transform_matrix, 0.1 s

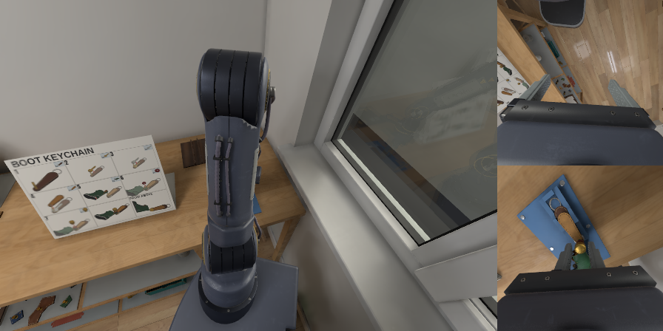R 89 -471 62, 0 0 -100, -100 -3 0, 30. L 391 213 452, 0 0 -100, 0 100 0, 110. Base. Head -77 51. Camera -12 -75 700, 14 -62 -77, -98 -22 0
right matrix: 0.031 -1.000 0.001 0.089 -1.000 -0.031 0.003 -0.471 -0.003 -0.001 -1.000 0.062; gripper: 0.030
left matrix: -1.000 0.000 -0.002 0.391 0.000 1.000 0.000 0.213 0.002 0.000 -1.000 0.452; gripper: 0.110
base: 0.000 0.000 0.000
head: -1.351 0.884

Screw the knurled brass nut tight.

right matrix: 0.023 -1.000 0.002 0.090 -1.000 -0.023 -0.005 -0.471 0.005 -0.002 -1.000 0.062; gripper: 0.000
left matrix: -1.000 0.000 -0.001 0.391 0.000 1.000 0.000 0.213 0.001 0.000 -1.000 0.452
head: -1.349 0.883
